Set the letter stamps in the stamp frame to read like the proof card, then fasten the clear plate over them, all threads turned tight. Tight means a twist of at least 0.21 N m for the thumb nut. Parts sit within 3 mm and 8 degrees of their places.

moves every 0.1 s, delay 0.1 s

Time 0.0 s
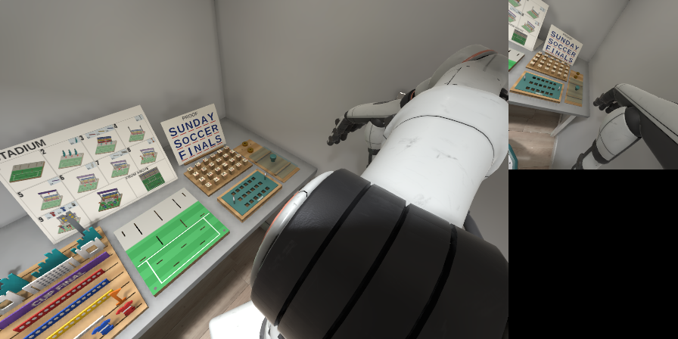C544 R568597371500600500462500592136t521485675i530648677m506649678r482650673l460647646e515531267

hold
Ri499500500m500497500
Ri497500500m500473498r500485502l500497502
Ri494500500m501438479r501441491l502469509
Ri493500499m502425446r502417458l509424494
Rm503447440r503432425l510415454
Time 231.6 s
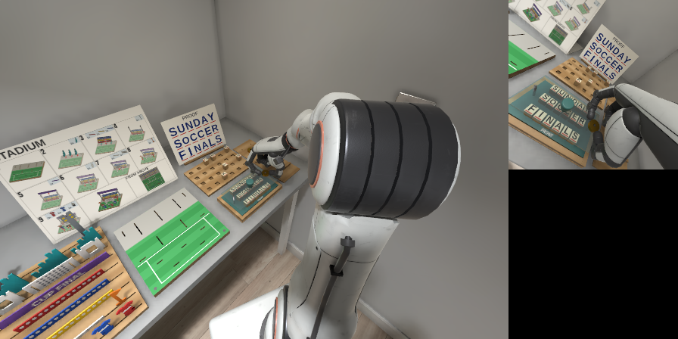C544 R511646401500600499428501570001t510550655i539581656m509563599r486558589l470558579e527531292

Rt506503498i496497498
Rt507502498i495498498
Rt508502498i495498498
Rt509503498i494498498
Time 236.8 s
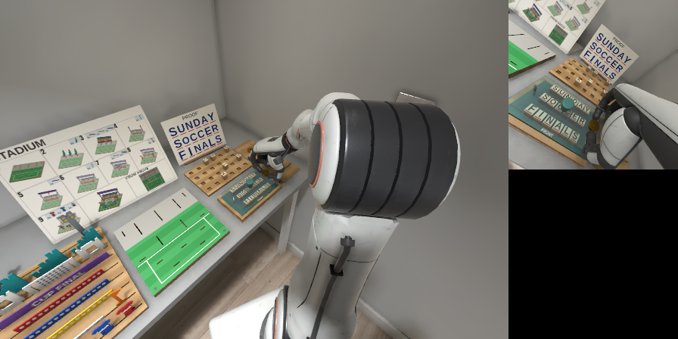C544 R511646401500600499428501570017t523540655i527592656m509563599r486558589l470558579e526531292

Rt486506500i513494500
Rt491506500i507493500
Rt499507499i501493499
Rt504508498i496492498
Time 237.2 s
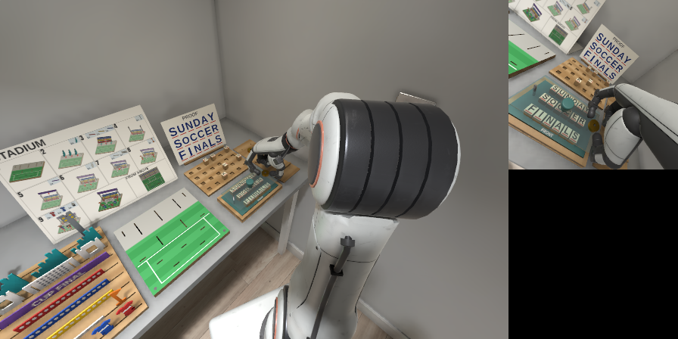C544 R511646401500600499428501570007t507546655i541585657m509563599r486558589l470558579e527531292

Rt506509498i496492498
Rt506505499i497496498
Rt506503499i497497498
Rt506503499i495498498
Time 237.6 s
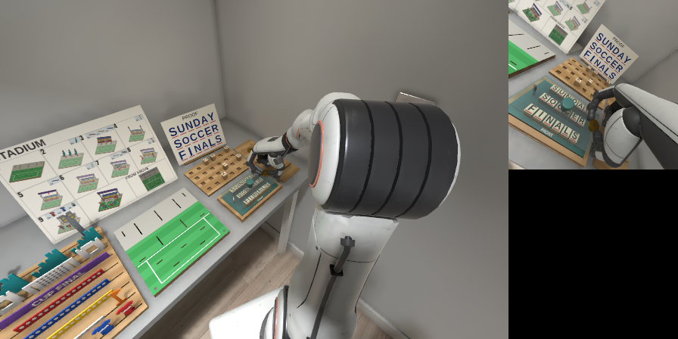C544 R511646401500600499428501570001t511550655i539581656m509563599r486558589l470558579e527531292

Rt507502498i494498498
Rt509502498i494498498
Rt510503498i494497498
Rt509504498i494497498
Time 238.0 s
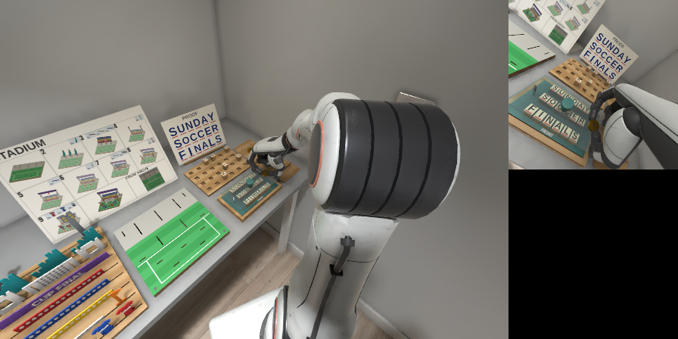C544 R511646401500600499428501570006t515547655i533585656m509563599r486558589l470558579e527531292

Rt508505498i495496498
Rt507506498i497495498
Rt503498500i498502500
Rt502495500i500505500
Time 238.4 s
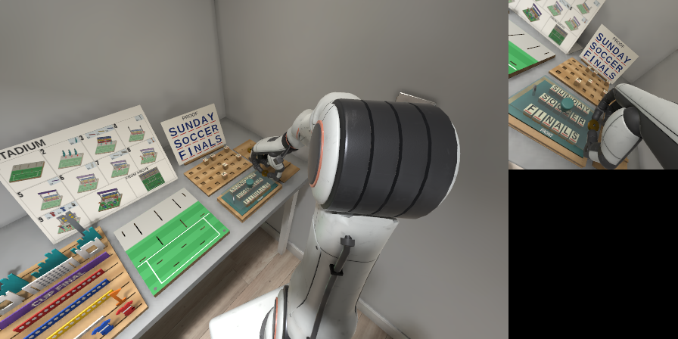C544 R511646401500600499428501570009t523544655i525587656m509563599r486558589l470558579e526531292

Rt500495500i501505500
Rt494497500i505503500
Rt488501500i511499500
Rt485505500i514495500
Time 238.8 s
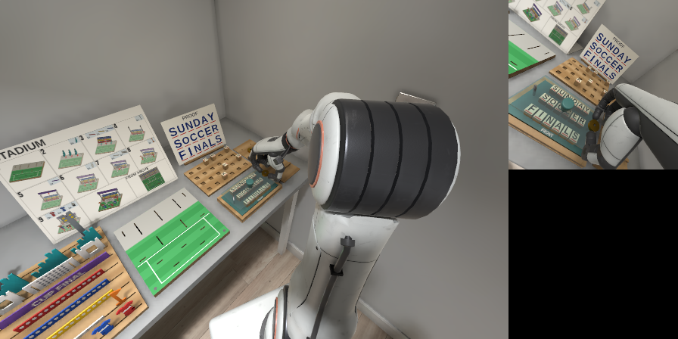C544 R511646401500600499428501570017t520540655i529592657m509563599r486558589l470558579e526531292

Rt489507500i511493500
Rt496507499i504493499
Rt502508499i497493499
Rt506508498i495492498
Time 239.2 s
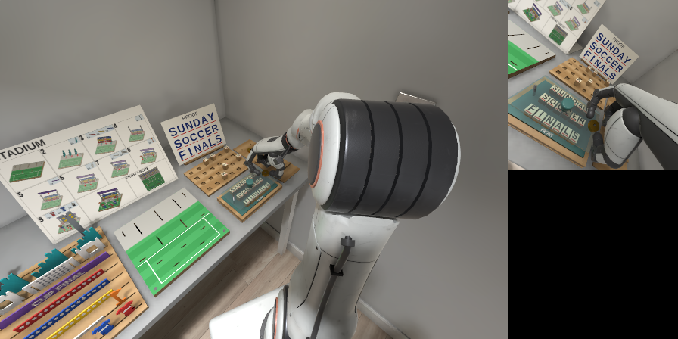C544 R511646401500600499428501570006t508546655i542585656m509563599r486558589l470558579e527531292

Rt506505499i496495498
Ri497496498
Rt506503499i496497498
Rt508502498i495498498
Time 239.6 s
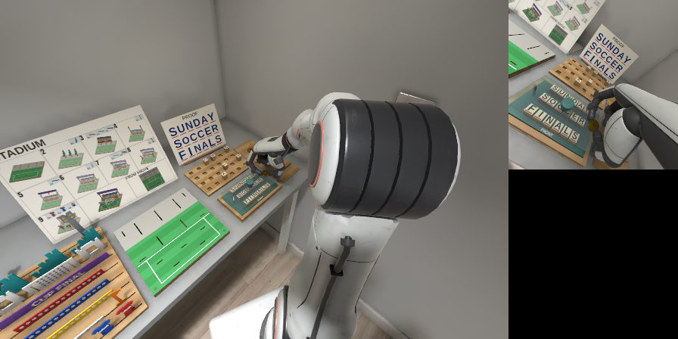C544 R511646401500600499428501570001t511549655i538582656m509563599r486558589l470558579e526531292

Rt509502498i494498498
Rt510503498i494498498
Rt509504498i494497498
Rt509505498i495496498
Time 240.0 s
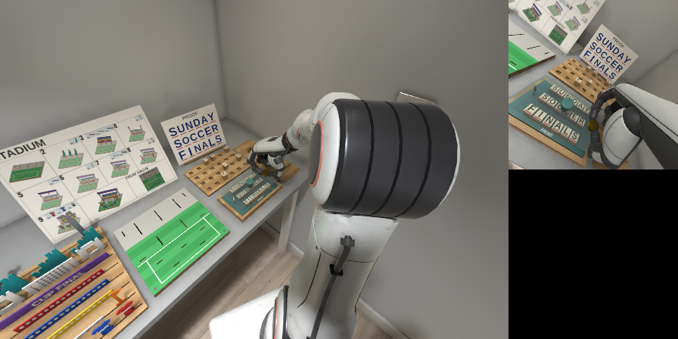C544 R511646401500600499428501570007t518546655i531586657m509563599r486558589l470558579e527531292

Rt508505498i496495498
Rt504498500i497501500
Rt502496500i499504500
Rt500495500i500506500
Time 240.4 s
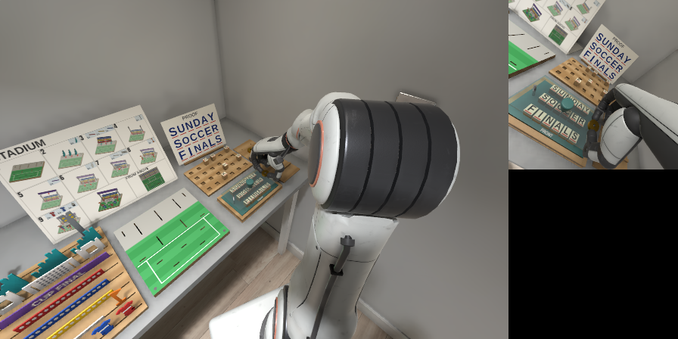C544 R511646401500600499428501570011t524543655i525588657m509563599r486558589l470558579e527531292

Rt496497500i503504500
Rt491500500i509500500
Rt486504500i513496500
Rt487506500i513494500
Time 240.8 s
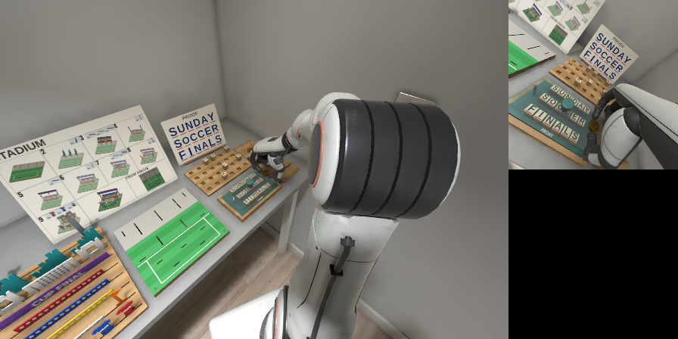C544 R511646401500600499428501570016t517540655i532591657m509563599r486558589l470558579e526531292

Rt493506499i507494499
Rt500507499i500493499
Rt504509499i495492498
Rt506508499i495493498
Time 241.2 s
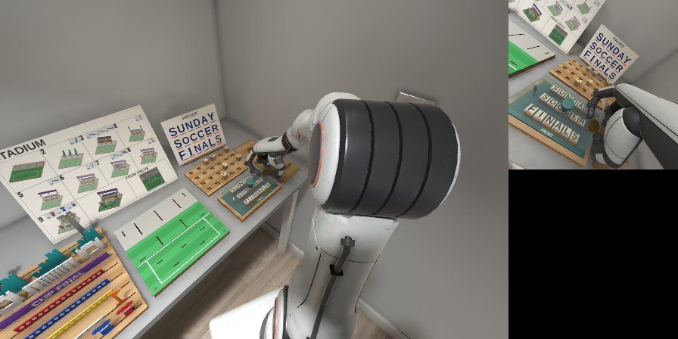C544 R511646401500600499428501570003t509548654i541583656m509563599r486558589l470558579e526531292

Rt505504499
Rt506503499i497497499
Ri496497498
Rt507503498i496497498
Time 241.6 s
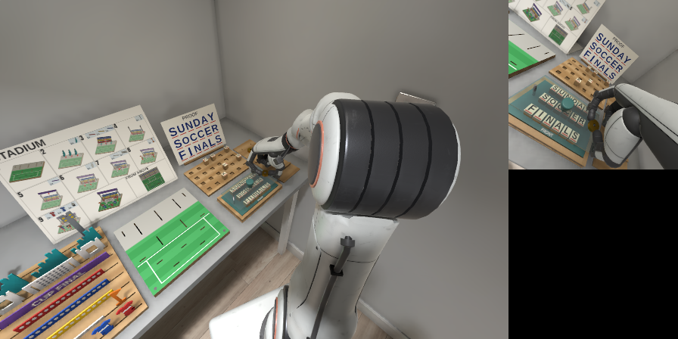C544 R511646401500600499428501570002t511549655i538582656m509563599r486558589l470558579e526531292

Rt507503498i495497498
Rt507503498i495497498
Rt508504498i496497498
Rt507504498i497497498
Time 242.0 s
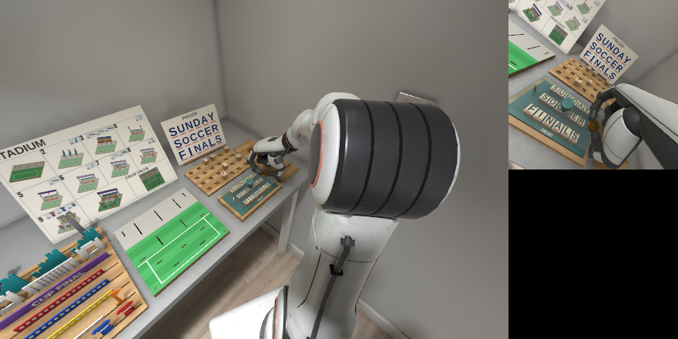C544 R511646401500600499428501570006t515546655i533585657m509563599r486558589l470558579e527531292

hold
Rt503503498i499498498
Rt500497499i500503499
Rt499494500i501506500
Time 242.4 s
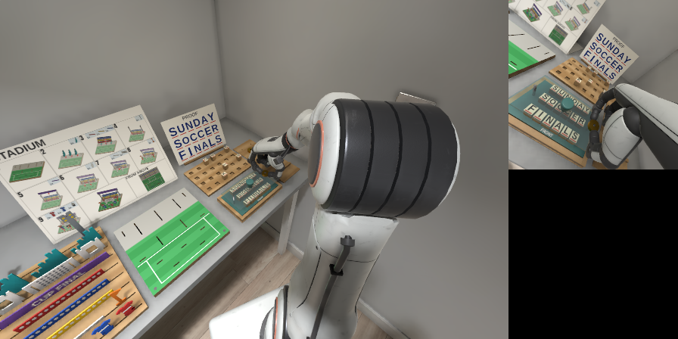C544 R511646401500600499428501570008t517546655i531586656m509563599r486558589l470558579e527531292

Rt500495501i500505501
Rt503496501i498503501
Rt506498500i496502500
Rt506499500i495501500
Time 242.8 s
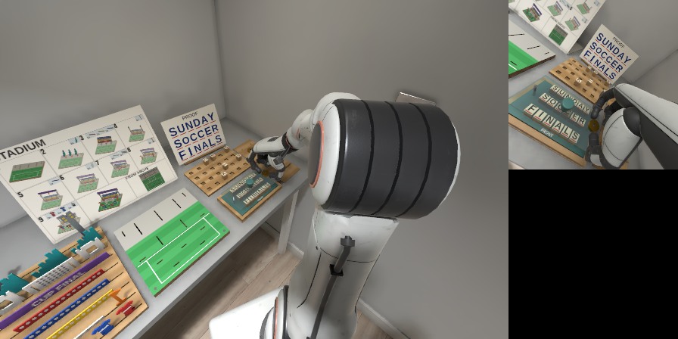C544 R511646401500600499428501570017t519539655i530592657m509563599r486558589l470558579e526531292

Rt499500500i501500500
Rt500501500i498501500m500499504r500500502l500499501
Rt502501500i497501500m499499507r500500503l500499502
Ri497501500l500499502
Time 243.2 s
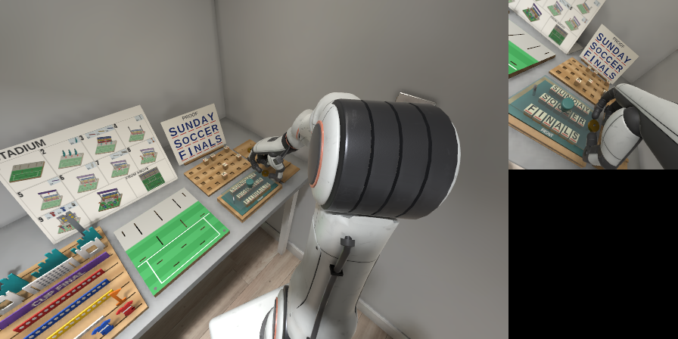C544 R511646401500600499428501570017t521539655i527593657m509562601r486558590l469557580e527531292

Rt502501500i499500500r500500503l500500502
Ri499500500l500500502
R500494500r500499502l500499502
R500485499501500501500
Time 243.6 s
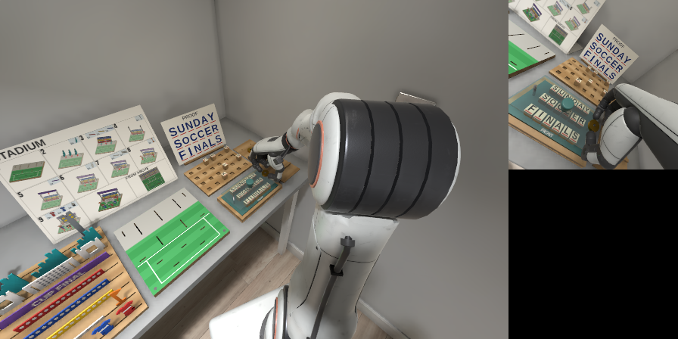C544 R511646401500600499428501570016t524540655i525593656m508562606r486558593l469557583e526531292

R498478507l501499501
R495475522
R491480537
R488489545
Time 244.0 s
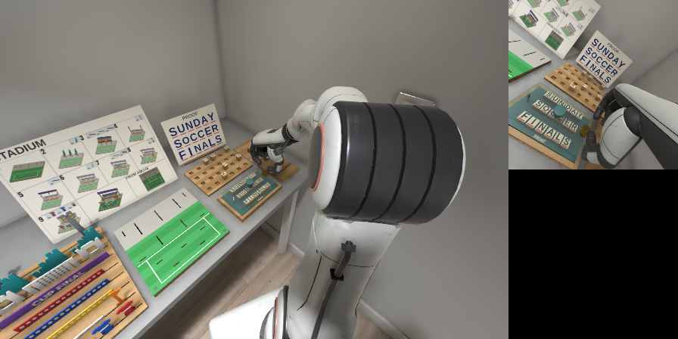C544 R510638405499600500428499570016t524540655i524593656m508562606r486557594l470556584e526531292

R486496548
R486499550
R487501549
R487504548
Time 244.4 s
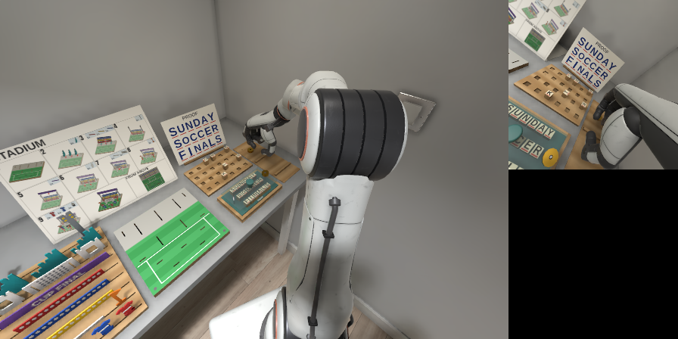C544 R503635428500600499428501570016t524540655i524593656m508562606r486557594l470556584e526538314

R487510546
R488520542
R492525530
R496524515
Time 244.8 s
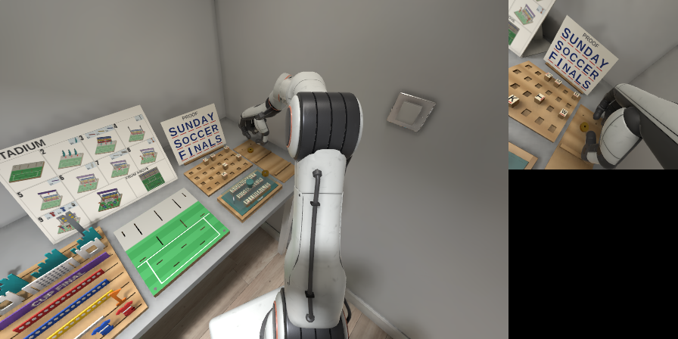C544 R498642447500600498428501569016t524540655i524594656m508562606r486557594l470556584e525548331

R499516504
R500508500
hold
hold
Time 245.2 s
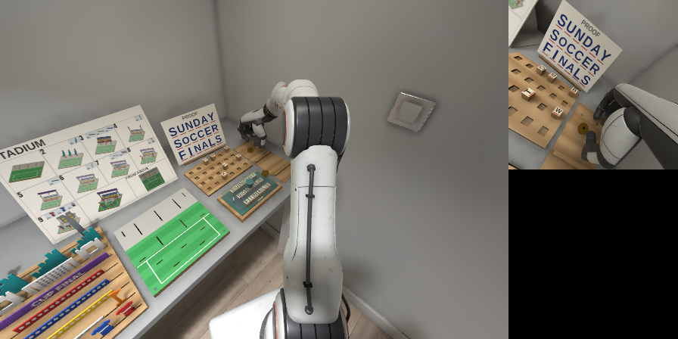C544 R497648449499600500428500570016t524540655i524594656m508562606r486557594l470556584e525550332

hold
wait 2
R500498498
hold
R500498499
